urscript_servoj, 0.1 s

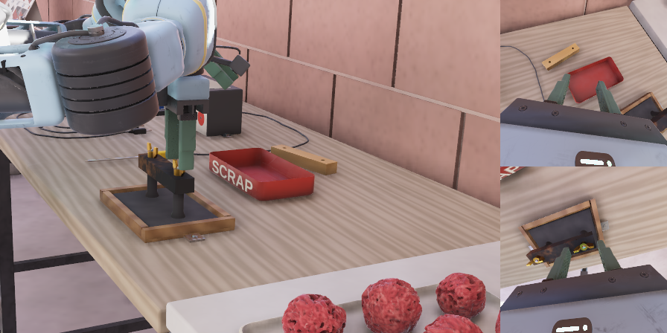R joints 129 29 -84 105 -81 98 63, 475 -98 107, 0 0 -100, 24 -97 0, 50. L joints 108 47 -56 118 -120 85 46, 581 187 172, 67 -21 -71, -30 -96 0, 50. Torso joints 351. Base. Camera 387 -1215 415, 16 95 -28, 99 -16 4
servoj([2.2530, 0.5042, -1.4642, 1.8244, -1.4072, 1.7079, 1.0944]) # right
rq_move(138) # right
servoj([1.8866, 0.8199, -0.9761, 2.0657, -2.0983, 1.4904, 0.7984]) # left
rq_move(139) # left
set_torso([0.351])
set_base([0.000, 0.000, 0.0000])

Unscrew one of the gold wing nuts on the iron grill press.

servoj([2.2340, 0.5103, -1.4744, 1.8389, -1.4273, 1.6912, 1.0988]) # right
set_base([0.000, 0.000, -0.0003])
